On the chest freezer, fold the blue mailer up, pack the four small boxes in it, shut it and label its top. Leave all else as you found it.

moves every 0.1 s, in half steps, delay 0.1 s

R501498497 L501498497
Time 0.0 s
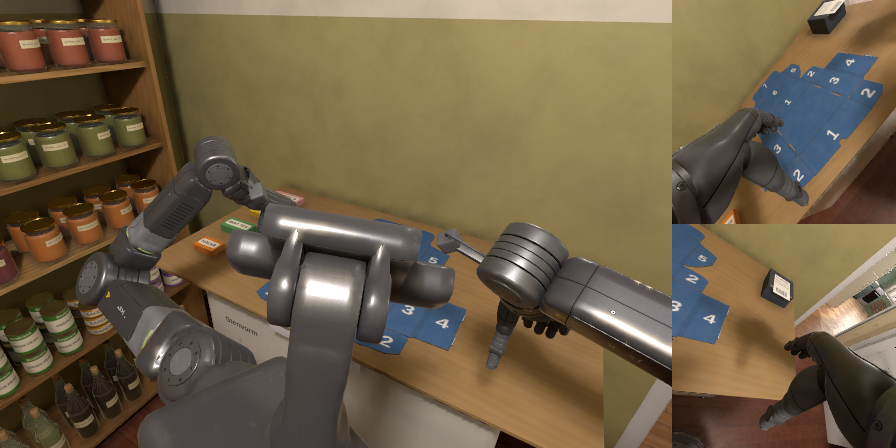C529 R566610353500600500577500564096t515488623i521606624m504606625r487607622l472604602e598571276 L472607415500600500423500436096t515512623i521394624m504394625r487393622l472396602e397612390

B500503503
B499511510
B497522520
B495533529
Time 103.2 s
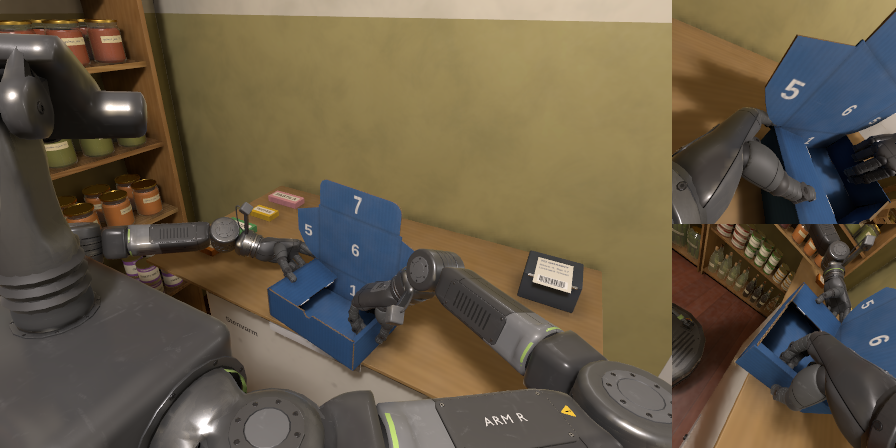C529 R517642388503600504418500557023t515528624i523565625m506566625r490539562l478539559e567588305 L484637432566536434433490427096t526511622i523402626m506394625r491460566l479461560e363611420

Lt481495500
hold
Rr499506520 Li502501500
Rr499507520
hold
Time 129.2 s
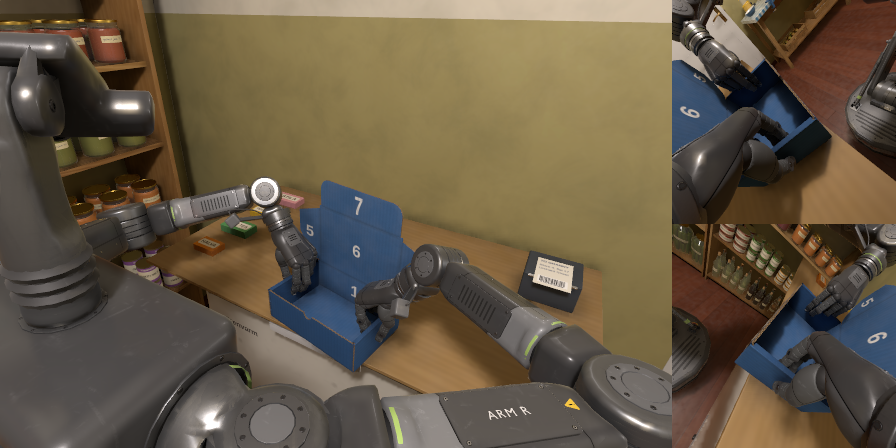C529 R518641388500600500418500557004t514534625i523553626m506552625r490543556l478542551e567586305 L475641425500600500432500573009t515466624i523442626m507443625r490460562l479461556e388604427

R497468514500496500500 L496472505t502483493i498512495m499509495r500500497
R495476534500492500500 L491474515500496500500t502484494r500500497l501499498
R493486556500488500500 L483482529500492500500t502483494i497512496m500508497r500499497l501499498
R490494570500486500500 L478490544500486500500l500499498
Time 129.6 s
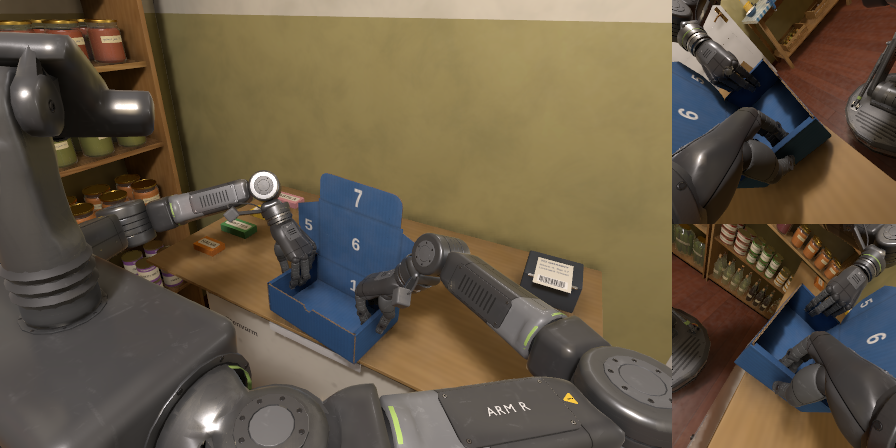C529 R518637390500600500417500555004t514533625i523553626m506552625r490543556l478542551e567585308 L475637426500600500431500572005t516465623i524444625m506446624r490459559l479460554e387603427

R488496578500484500500 L473496552500484500500t501482493i498511496
R487498581500484500500 L473498555500482500500t501481493r499499498l500499498
R489498580500484500500 L473498555500484500500
R489498577502482499500e459502585 L473498555500484500500
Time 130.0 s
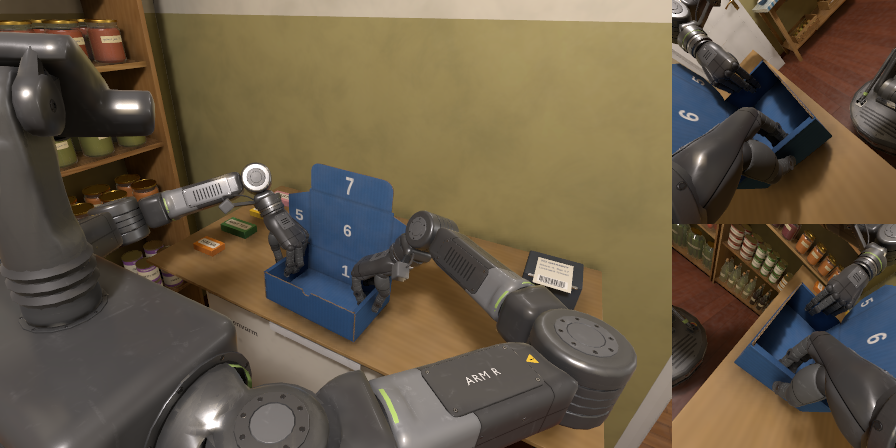C529 R516636405500600499412500547004t514533625i523553626m506552625r490543556l478542551e562586323 L470636436499600500424500565004t516465623i524445625m507447624r490458557l478458552e383601427

R491498569502484499500e458500576 L476498548502484499500
R493500554502488499500e463500558 L481498538502488499500
R496498531 L489496524502492499500
R500498512 L494498509
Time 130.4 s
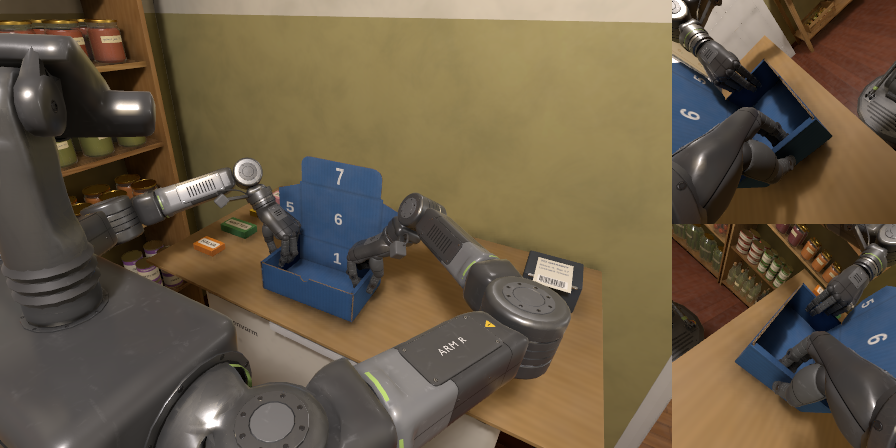C529 R515636419500600499407500538004t514533625i523553626m506552625r490543556l478542551e555587338 L465636446500600500418500557004t516465623i524445625m507446624r490457556l478458551e380601427

hold
hold
hold
B501501499
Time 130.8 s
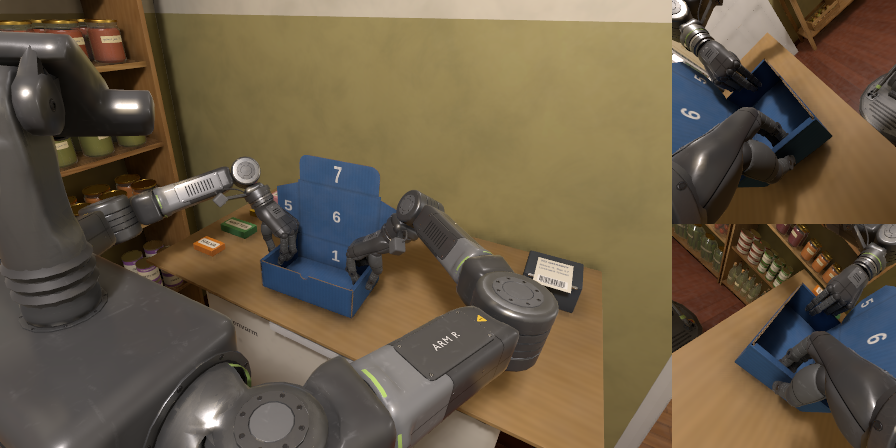C529 R515636421500600500407500537004t514533625i523553626m506552625r490543556l478542551e553587340 L465636447500600500417500555004t516465623i524445626m507446624r490457556l478458551e380601427

B505508493
B514520482
B523532471
B530541463
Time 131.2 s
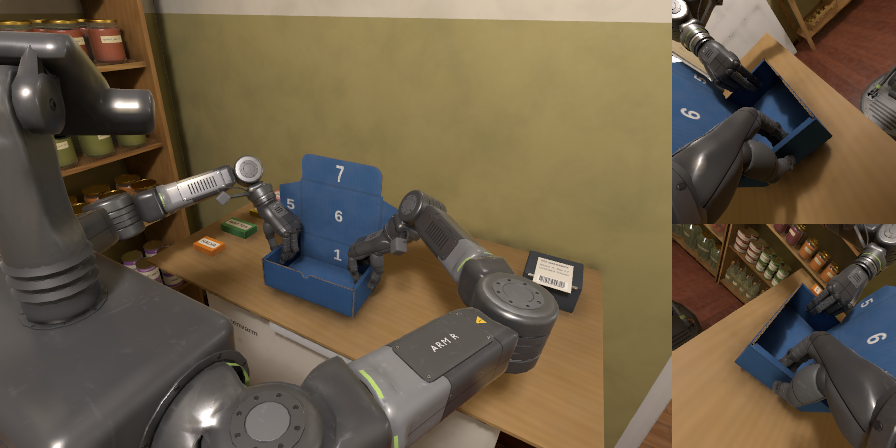C529 R516636422500600500408500539004t514533625i523553626m506552625r490543556l478542551e552587341 L467636449500600501418500557004t516464623i524444626m507446625r490457556l478458551e381601432

B533546459
B534546459
B530541463
B523532470
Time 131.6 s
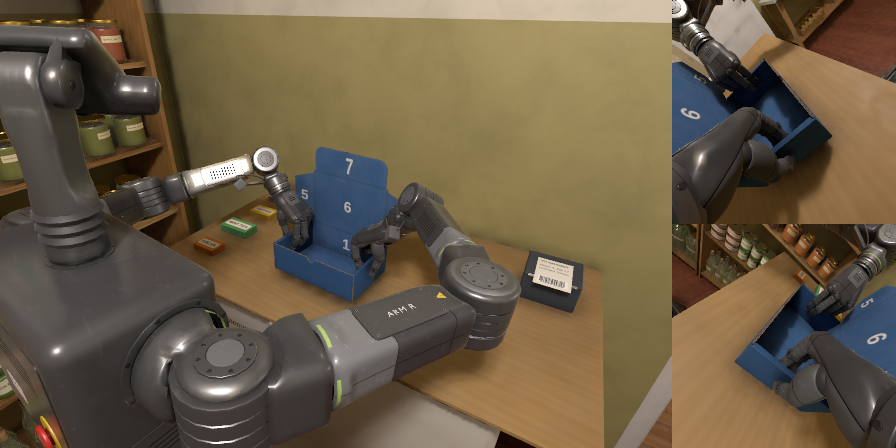C529 R518637435500600499413501550004t514533625i523553626m506552625r490543556l478542551e545587348 L472637468500600500425500566004t516465623i524444626m507446625r490457556l478458551e386601459

B515520480
B506507493
hold
hold
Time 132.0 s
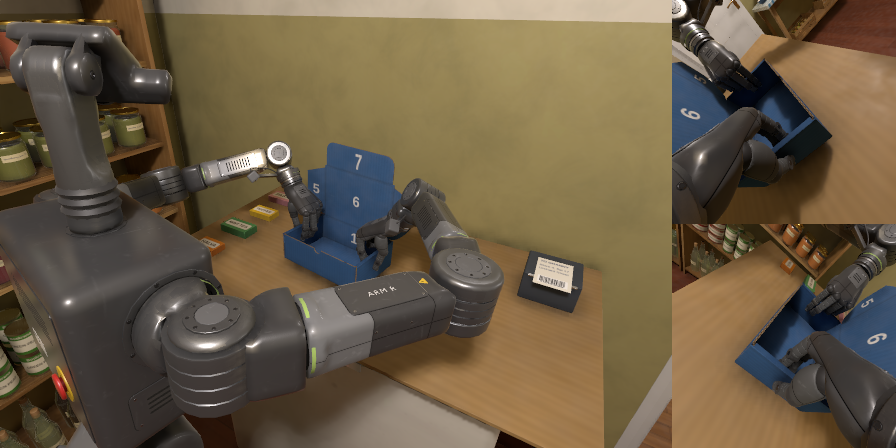C529 R521637440500600499416501555004t514533625i523553626m506552625r490543556l478542551e543587351 L477637476500600500430500571004t516465623i524444626m507446625r490457556l478458551e390601473

hold
hold
hold
hold
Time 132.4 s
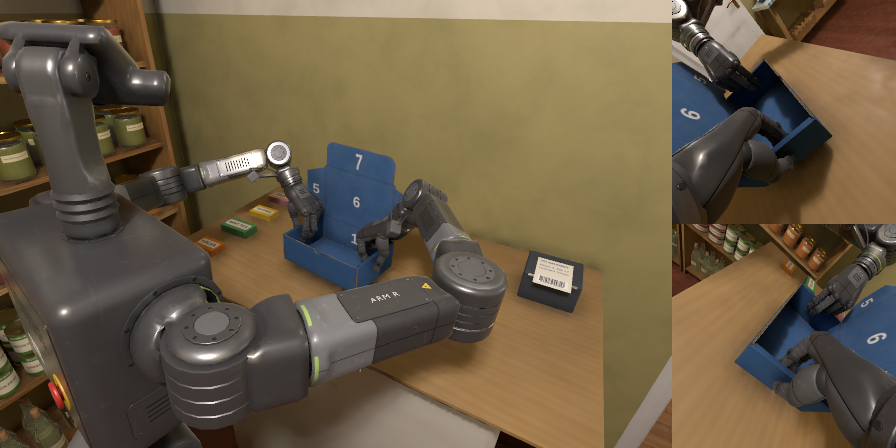C529 R521636439500600500416500555004t514533625i523553626m506552625r490543556l478542551e543587352 L477636474500600500429500571004t516464623i524444626m507446625r490457556l478458551e390601472

hold
hold
Rt501522492i498488495m499489494
hold
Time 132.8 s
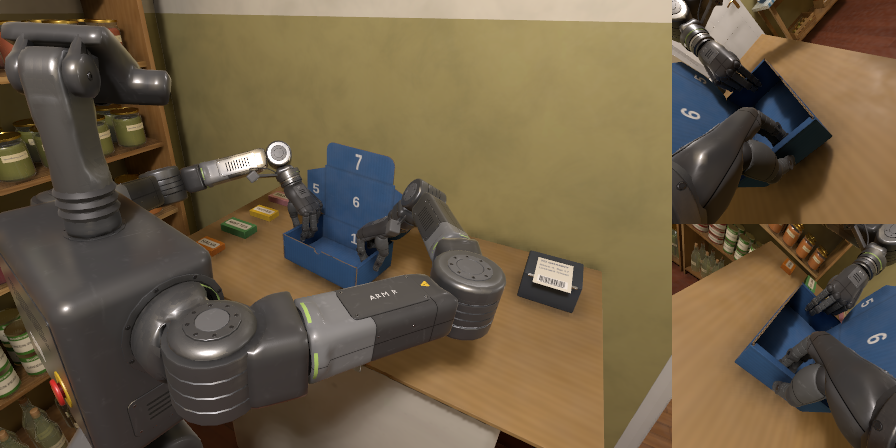C529 R521636439500600500416500555004t514533625i523553626m506552625r490543556l478542551e543587352 L477636475500600500429500571004t516464623i524444626m507446625r490457556l478458551e390601473

R499500498 L499500498
R499508498 L499508498
R499518498 L499518498
R499522498 L499522498
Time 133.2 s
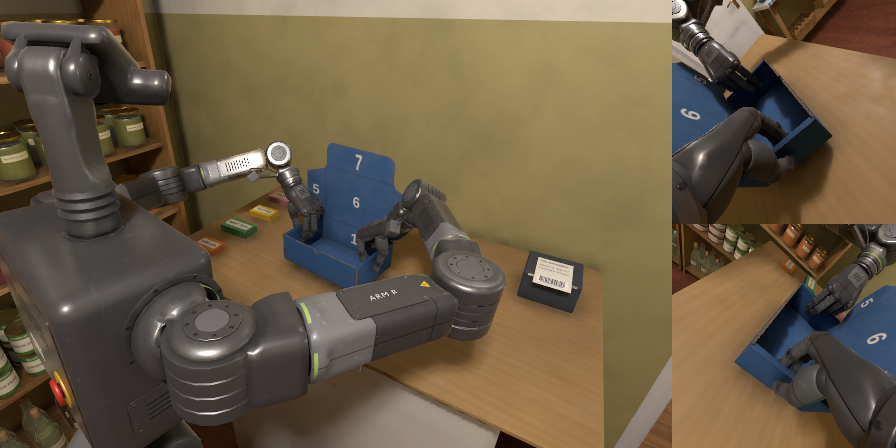C529 R521637440500600500416500555004t514533625i525553626m504552625r490543556l478542551e542587352 L477637475500600500429500571004t516465623i524444626m507446625r490457556l478458551e390601473

R501522497 L499520498
L499512498
R498504497
hold
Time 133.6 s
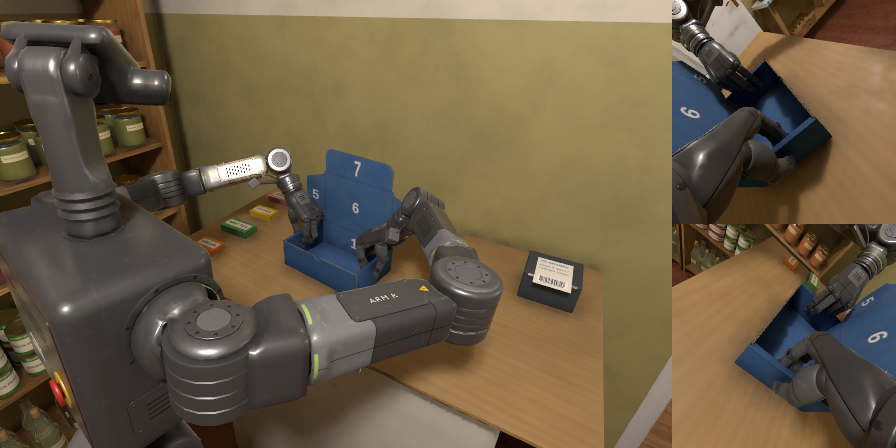C529 R521641440500600500416500555004t514533625i525553626m504552625r490543556l478542551e542589352 L477641475500600500429500571004t516464623i524444626m507446624r490457556l478458551e390603472

hold
R501502497t500516495i498492497m501493496 L499500498t501487496i498508497m499505498
Rt500505499i499498499m500498499 L499502498t500496499i500502499m500502499
Rt500499500i500501500m500501500 Lt500501500i500499500m500499500
Rt500499500i500501500m499501500 Lt500501500i500499500m500499500
Rt500498500i500502500m499502500 L499500498t500502500i500498500m500498500
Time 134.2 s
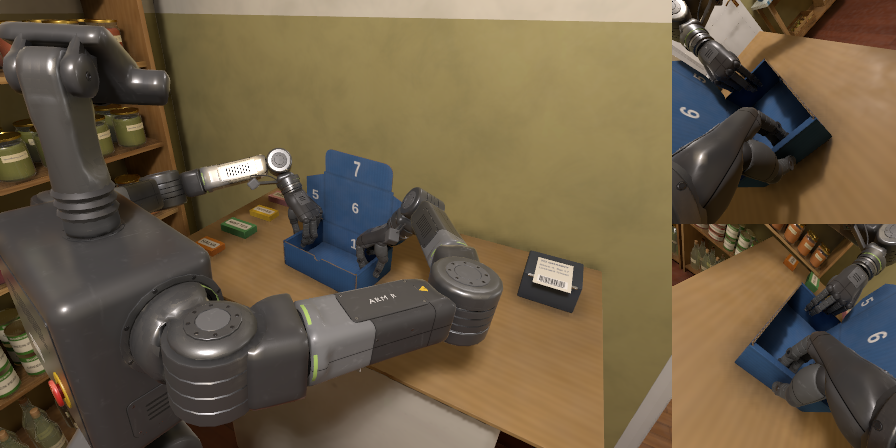C529 R521641440500600500416500555007t514532625i525555626m505553625r490543556l478542551e542590352 L477641475500600500429500571007t516466624i524443626m507445625r490457556l478458551e390603472

Rt500498500i500502500m499502500 Lt500502500i500498500m500497500
Rt500494500i500508500m500508500r500499502l500499501 L501496497t500507500i500492500m500491500r500501502l500501501
R499492498t500491499i500514499m501514500l500498503 L501492497t500512500i499485499m500486500r500501504l500502504
R498480497i499514499m502514500r500498506l501498505 L501478497t500516500i500483499m500483500r500502507l501503504
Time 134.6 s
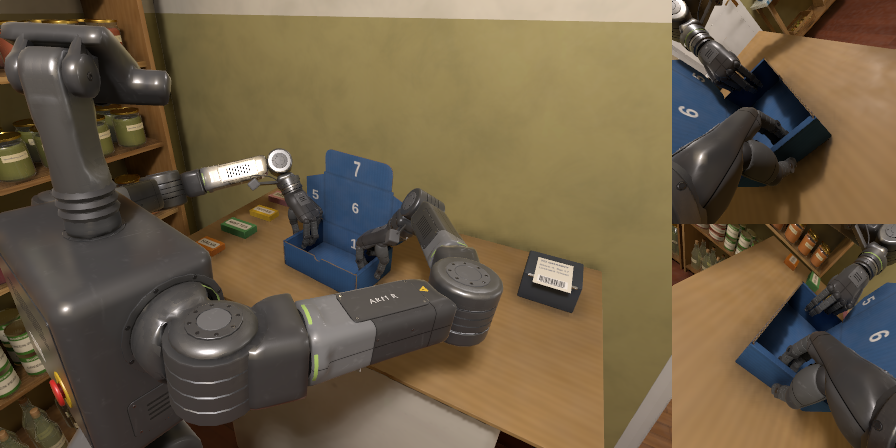C529 R521642439500600499416501555016t514528625i525560626m504558625r490542557l478542552e542590352 L477642475500600500429500571017t516470624i524438626m507439625r490458557l478458551e390603472

R499464498t501497499i499508499r500499504l501499503 L498460497t500518501i500483500m500482501l501502505
R499440498t501500500 L498436497t500519500i500484500m499482500r500500503l500500503
R500422496m501501500r500500502l500500502e501460502 L496422500500498500500t500519500i500483500m499482500r500500502l500500503
R506418487e505458492 L486422508500486500500t500516500i500485500m499482500r500500502
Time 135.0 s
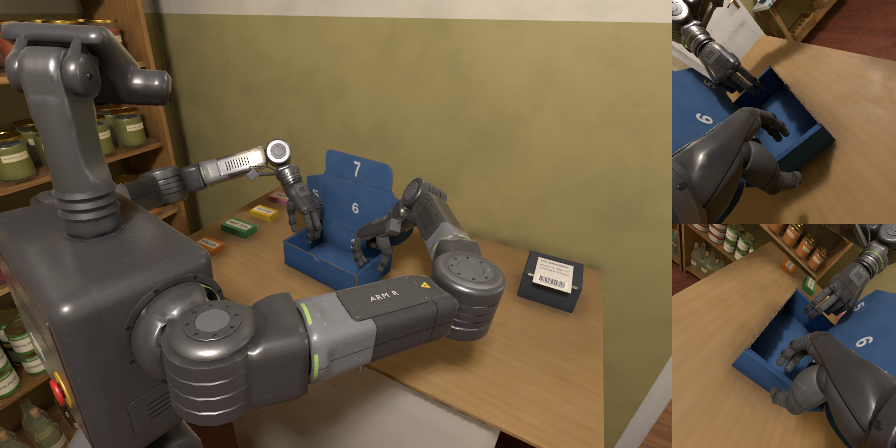C529 R521634439500600500416500555032t515523624i524570625m506570625r490541562l478540556e542587352 L477633475500600500429500571061t515492624i524416625m507416625r490459563l478461557e390601473

R516430473r500500502e509466480 L472436520500472500500t500513500i500489500m500486500r500500502
R528450454r500500502l500500502e515480460 L453462534500452500500t500507500i500493500r500500502l501500502
R541464437r500500502e519488443 L437480546500438500500i500495500
R548476425r500500502l501500501e520494431 L427492553500428500500
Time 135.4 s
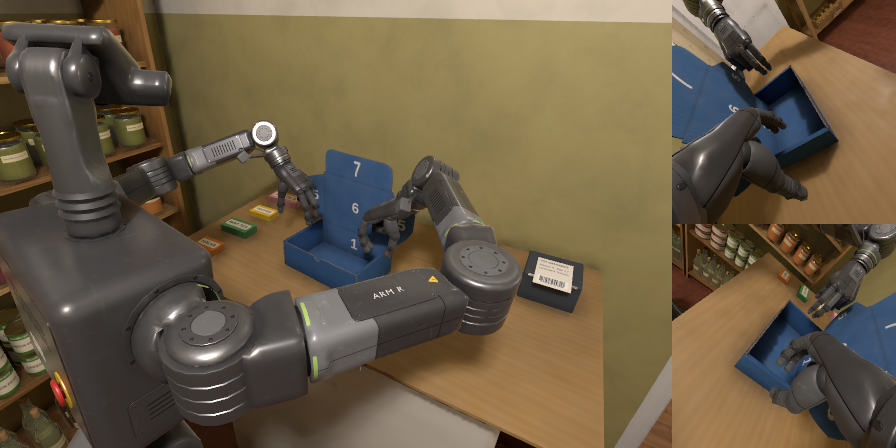C529 R525622434500600500416500555032t515523624i524570625m506570625r490541564l478540558e544580348 L471623480500600500415500553092t515507624i524401625m506400625r490459565l479461559e384595474

R548482423e518498434 L423494555500424500500
R540486435l501499501e513500445 L424500552500424500500
R531488452e508498460 L424504552500422500500
R516494473 L424512548500422500500
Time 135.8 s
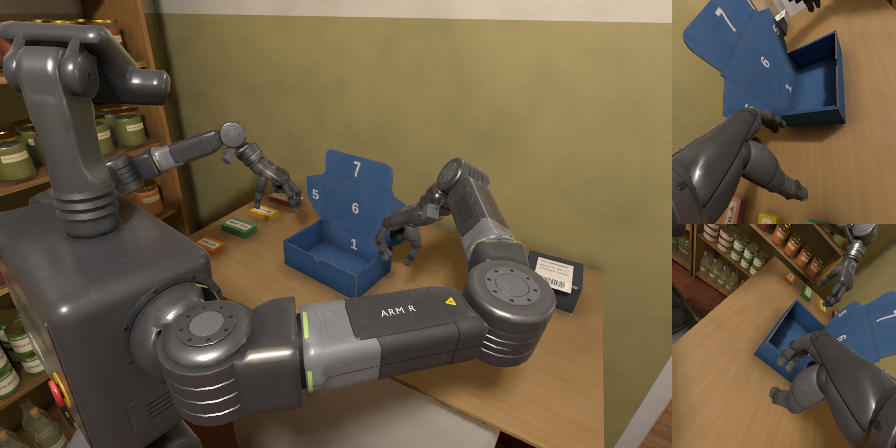C529 R534618420500600500416500555032t515523624i524570625m506570625r490541566l479539559e548579335 L456622491500600500400500505093t515508624i524399625m506399625r490459566l479461560e363593472

R507496489 L422516544500422500500
L421522540500422500500
L423524536500422500500
L423528532500422500500
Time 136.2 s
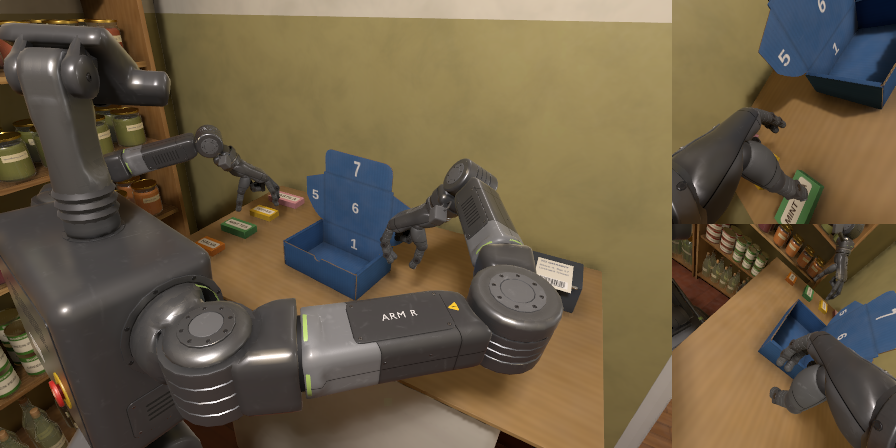C529 R535618418500600500416500555032t515523624i524570625m506570625r490541566l479539560e548579332 L441626500500600500412500453093t515508624i524399625m506399625r490459566l479461560e347591466

L425528531500426500500
L438524525500438500500
L453516520500452500500
L476508510500472500500
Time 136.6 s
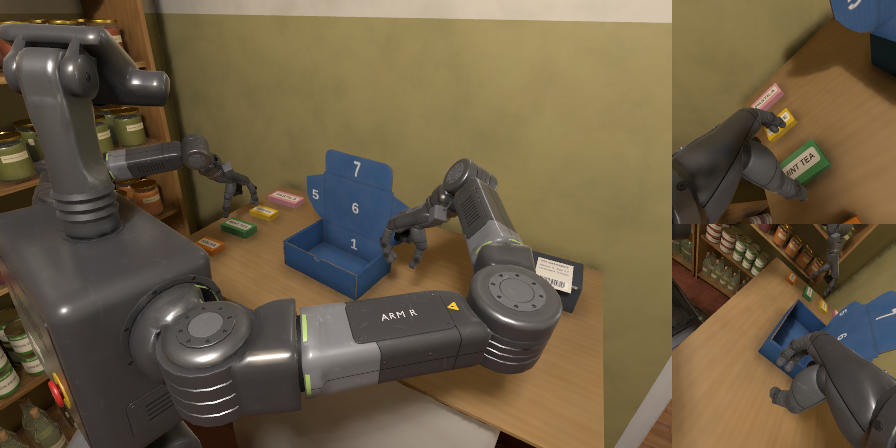C529 R535618418500600500416501555032t515523624i524570625m506570625r490541566l479539560e548579332 L428632506500600500441500419093t515508624i524399625m506399625r490459566l479461560e338590461

L491502501
hold
hold
hold
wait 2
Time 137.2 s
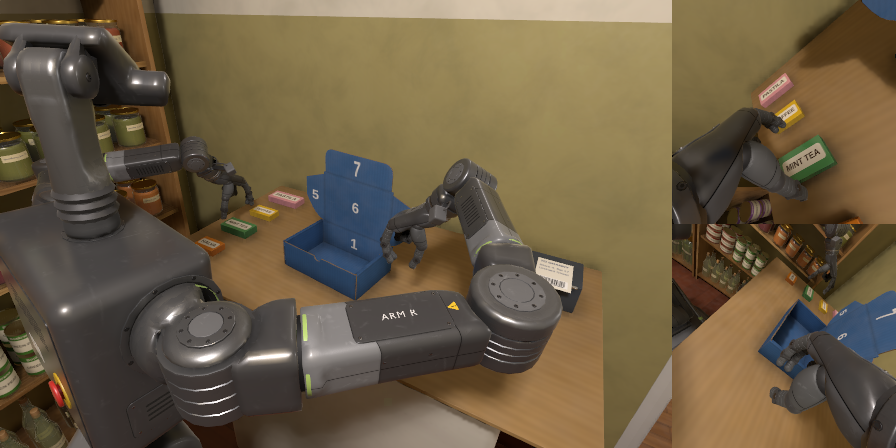C529 R535618418500600500416501555032t515523624i524570625m506570625r490541566l479539560e548579332 L425633507500600500448500414093t515508624i524399625m506399625r490459566l479461560e337589460

L501496497
L502496496
Le504492502
hold
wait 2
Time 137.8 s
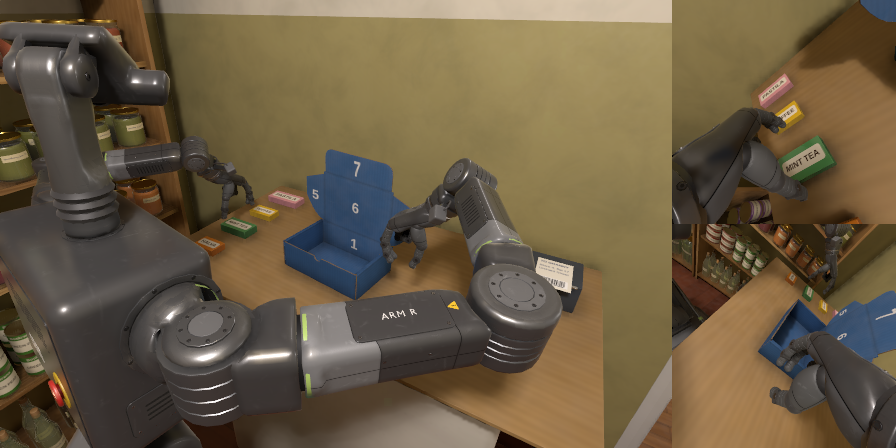C529 R535618418500600500416500555032t515523624i524570625m506570625r490541566l479539560e548579332 L426632507500600500448500414093t515508624i524399625m506399625r490459566l479461560e338588461

L498522497t500495500i500505500m500505500
L495548496
L497560495t500495500i500504500m500505500
L497554495t499496500i500504500m500505500
